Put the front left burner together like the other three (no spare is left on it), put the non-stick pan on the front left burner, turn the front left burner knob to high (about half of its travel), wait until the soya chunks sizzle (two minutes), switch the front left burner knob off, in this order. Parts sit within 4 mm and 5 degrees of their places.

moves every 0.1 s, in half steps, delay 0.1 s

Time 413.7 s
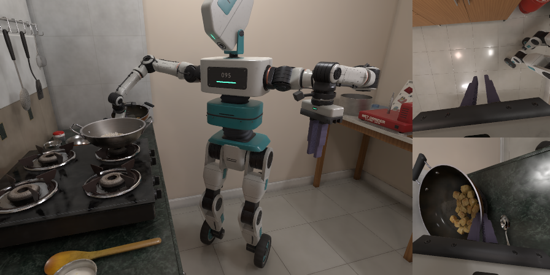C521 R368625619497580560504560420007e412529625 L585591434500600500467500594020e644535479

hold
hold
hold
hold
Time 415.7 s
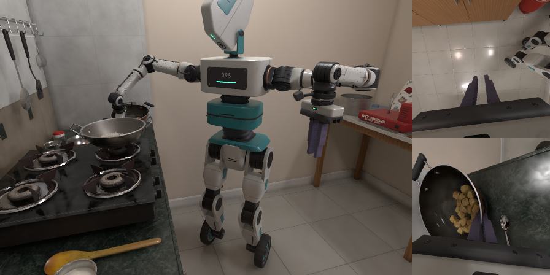C521 R368625619497580560504560420007e412529625 L585591434500600500467500594020e644535479

hold
hold
hold
hold
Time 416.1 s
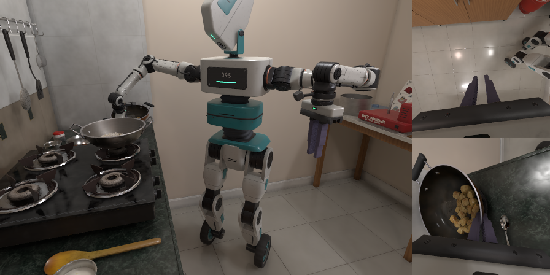C521 R368625619497580560504560420007e412529625 L585591434500600500467500594020e644535479

hold
hold
hold
hold
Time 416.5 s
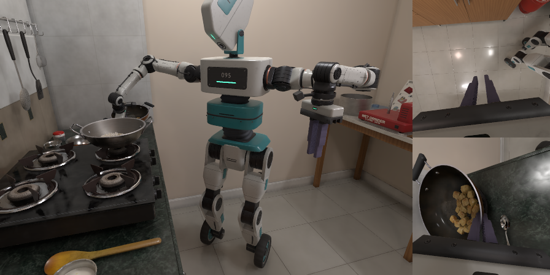C521 R368625619497580560504560420007e412529625 L585591434500600500467500594020e644535479

hold
hold
hold
hold
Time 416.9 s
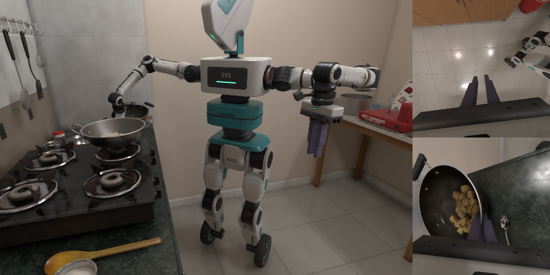C521 R368625619497580560504560420007e412529625 L585591434500600500467500594020e644535479

hold
hold
hold
hold
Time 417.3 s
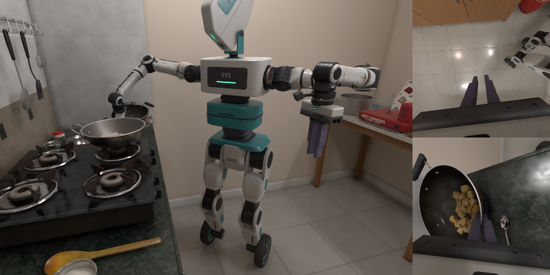C521 R368625619497580560504560420007e412529625 L585591434500600500467500594020e644535479

R502488498502500500500
R503484495498500500500
R503480493496500501500
R503480493496500501500
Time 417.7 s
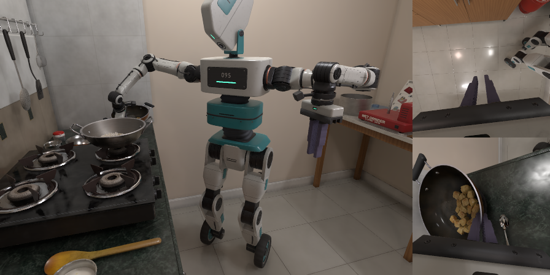C521 R368624618497582557504557418007e412526626 L585591434500600500467500594020e644535479

R501480494496500501500
R503480493496500501500
R503480493496500501500
R503480495496500499500
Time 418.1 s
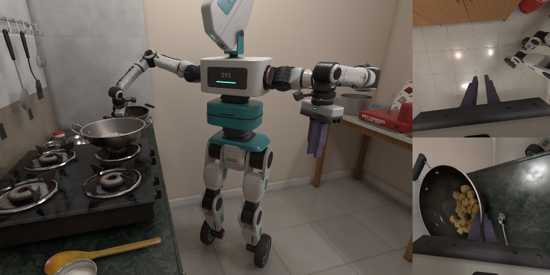C521 R369621617497587550504550414007e415520627 L585591434500600500467500594020e644535479

R503482493496500499500
R503482493498500500500
R503486495
hold
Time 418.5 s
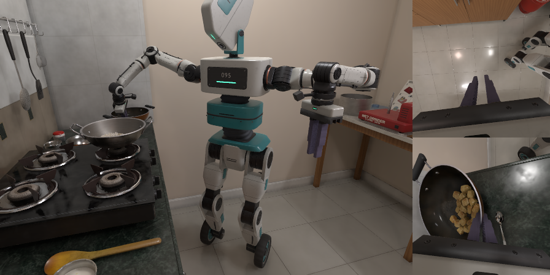C521 R369619615498590543504543410007e417516628 L585591434500600500467500594020e644535479

hold
R500494502
hold
R502494502504500501500
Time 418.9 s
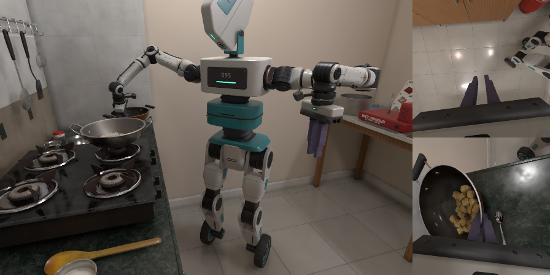C521 R369618615498590543504543410007e417516628 L585591434500600500467500594020e644535479

hold
R502488500506498499500
R501466490506492499500
R501440480506484501500e514464500
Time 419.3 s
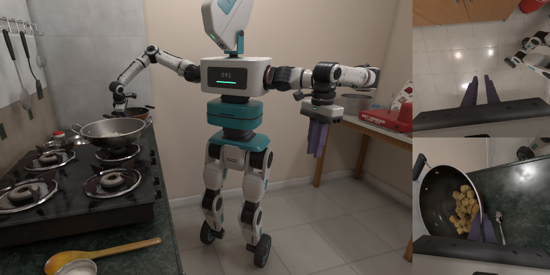C521 R369618615497591542505542410007e417515629 L585591434500600500467500594020e644535479

R504416469506478501500e522452501
R505400463506474499500
R502396459506472499500
R502396457506472501500
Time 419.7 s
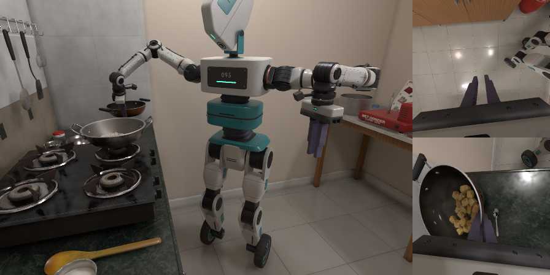C521 R370603608491590542519543412007e422507629 L585591434500600500467500594020e644535479

R505400453504470501500
R506404445504468501500e523468503
R505412437504466501500e515472494
R506424428504464501500e506478487
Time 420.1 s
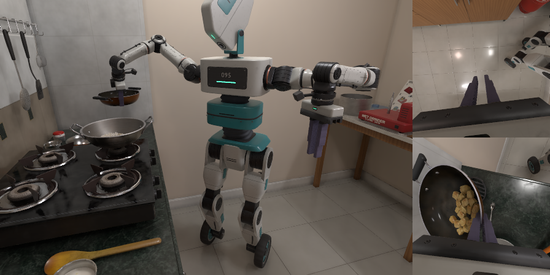C521 R370582598481590538539543418007e426501630 L585591434500600500467500594020e644535479

R507440420504464501500e495484480
R506450416505464503500e492484475
R508462412505464503500e490484469
R509470408503464504500e489484465
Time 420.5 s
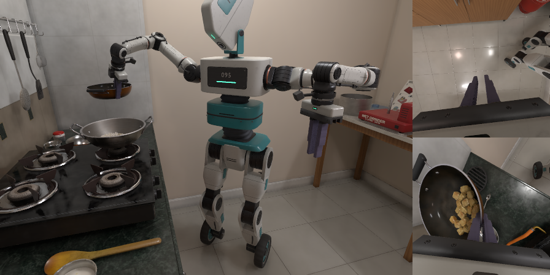C521 R372569581472590532560543433007e425498625 L585591434500600500467500594020e644535479

R510480402503464504500e488482461
R510488400503464504500e489480453
R510492398503464504500e493478449
R510492398501464504500e495478448
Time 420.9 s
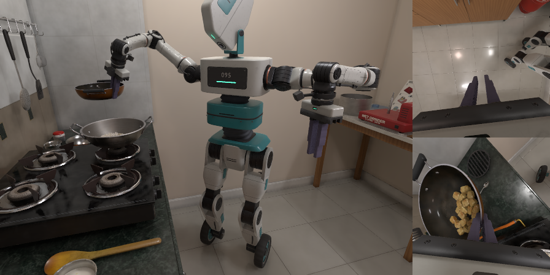C521 R374565563465591524575542450007e422495616 L585591434500600500467500594020e644535479

R511492397501464506500e499478448
R510492402501466506500e501478449
R509492420501472506500e504482459
R506492441501480506500e504486473
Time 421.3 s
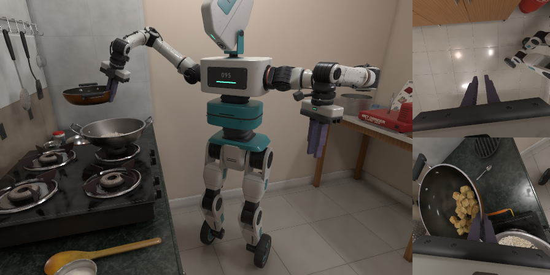C521 R376565539460591513587542475007e420492603 L585591434500600500467500594020e644535479

R502492469e505490489
R501492490501498506500e506492501
Re507492507
R498492500499502508500e507492507
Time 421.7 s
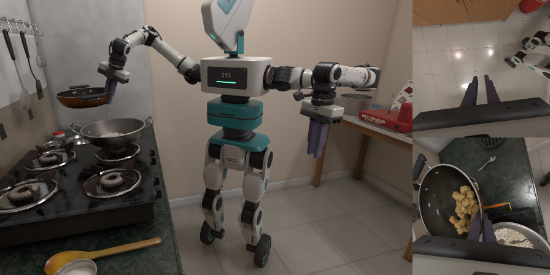C521 R377565531460591508590541484007e420491598 L585591434500600500467500594020e644535479

R498492498499502510500e507490507
R500492498499500510500e507492505
Re505494503
Re505494503
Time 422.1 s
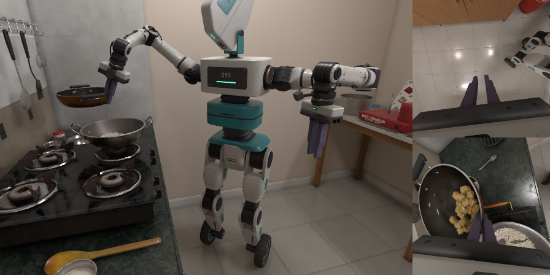C521 R377565531458590507589543483007e420491599 L585591434500600500467500594020e644535479

R500494500501500506500e504494501
Re506494501
Re506494501
Re506492499
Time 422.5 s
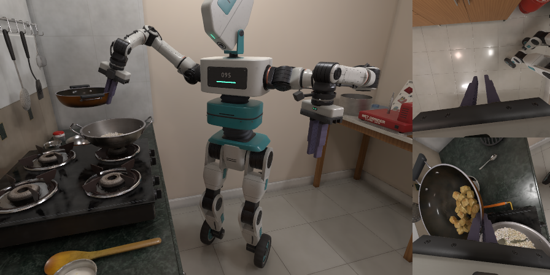C521 R377565531457590507589543483007e420491599 L585591434500600500467500594020e644535480

B500500503
B500500511
B500500524
R502492498 L504500499 B500500537
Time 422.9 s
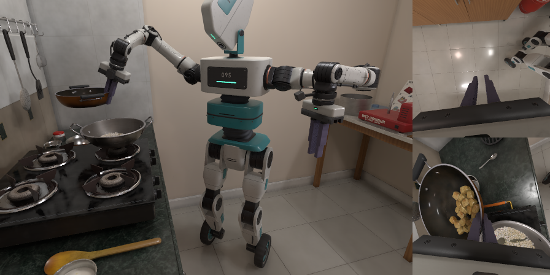C521 R377565529457590506589543484007e419491598 L586591435500600500465500594020e645535481

B500500549
R502492498 L504500501 B500500559
B500500567
R502492500 B500500572
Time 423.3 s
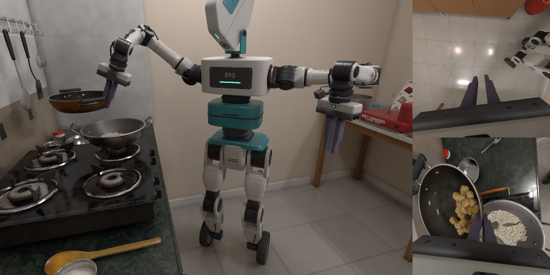C521 R383565511457590501590543494007e417491581 L602591441500600500455500589020e656535497

R502492500 B500500574
L502502502 B500500575
B500500573
B500500568
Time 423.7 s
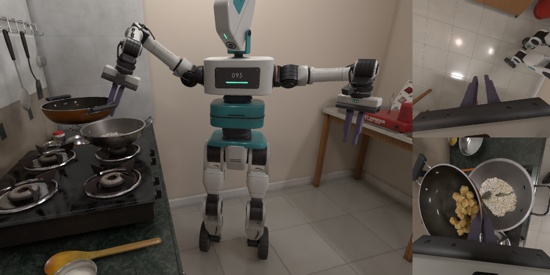C521 R402565474458590491589543517007e417491553 L632591461500600500434500575020e669536526

B500500561
L500500500 B500500552
B500500540
R498494502 B500500528
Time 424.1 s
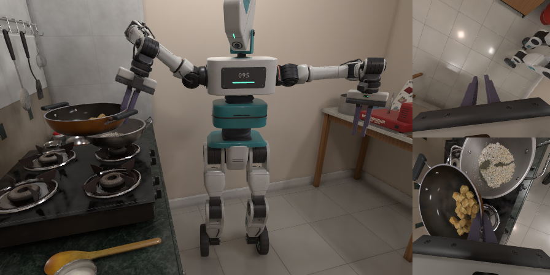C521 R423565451460590483584543533007e422491531 L650591481500600500421500562020e675536551

L500498500 B500500515
R496494503 L498498498
hold
hold
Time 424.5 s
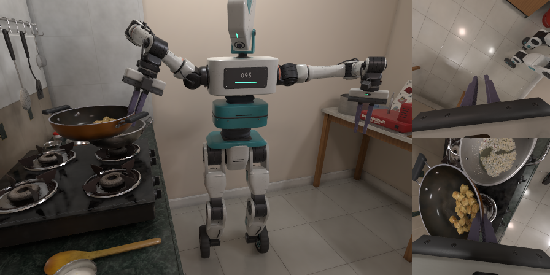C521 R429565445461590481582543538007e424491525 L655591487500600500418500557020e676535558

hold
hold
R502494502
hold
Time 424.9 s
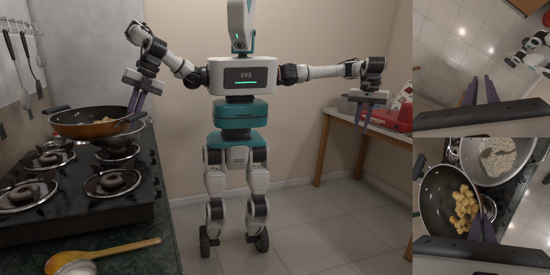C521 R429565445461590481582543537007e424491525 L654591487500600500418500557020e676535558

hold
R512498488499492506500
R525508478499484506500
R529530478499478506500
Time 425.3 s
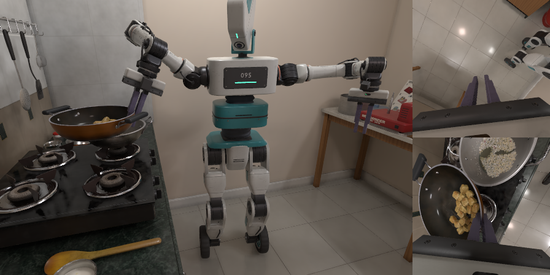C521 R430566444462590480581543539007e425491524 L654591487500600500418500557020e676535558

R522554483499476504500
R511570490499476504500
R504572497499478504500
R502558500497482505500
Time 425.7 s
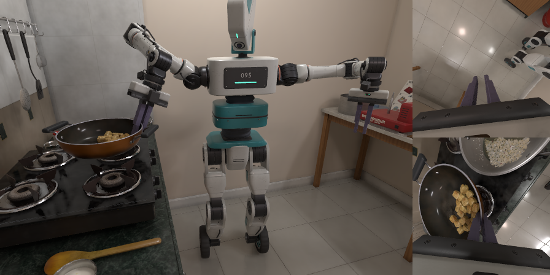C521 R434575440465590476574543552007e424495520 L654591487500600500418500557020e676535558

R502536500497488505500
R500514500
hold
R500492500495500505500
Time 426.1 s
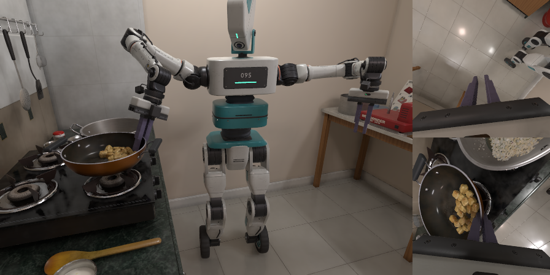C521 R435588440468591472567542561007e421499519 L654591487500600500418500557020e676535558

hold
hold
hold
hold
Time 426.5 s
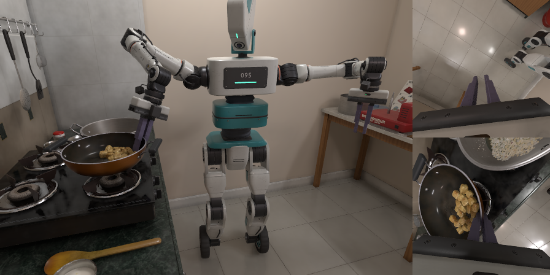C521 R435588440468591472567542561007e421499519 L654591487500600500418500557020e676535558

hold
R498492500
hold
R500492500
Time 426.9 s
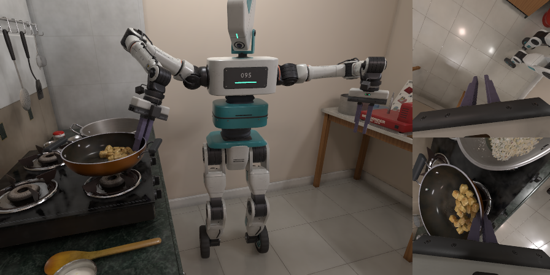C521 R435588440468591472567542561007e421499519 L654591487500600500418500557020e676535558

hold
hold
R500492500
hold
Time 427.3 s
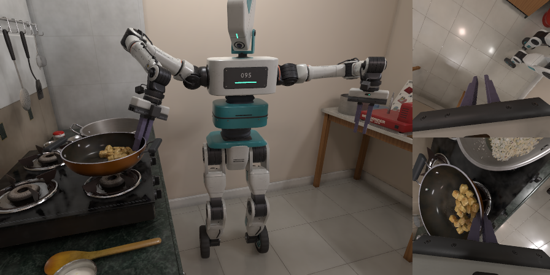C521 R435588440468591472567542561007e421499520 L654591487500600500418500557020e676535558

hold
hold
hold
hold
